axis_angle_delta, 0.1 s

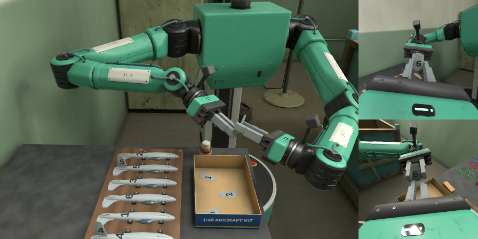R 572 -169 166, 71 59 -39, 70 -65 29, 11. L 581 -151 183, -70 -69 16, -70 63 -35, 27. Camera 1199 -401 589, -85 12 -51, 15 99 0

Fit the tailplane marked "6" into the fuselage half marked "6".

right position: 0.0 0.0 0.0; gripper: 1.0
left position: 0.0 0.0 0.0; rotation: -0.99 0.12 -0.04 0.1; gripper: 2.4
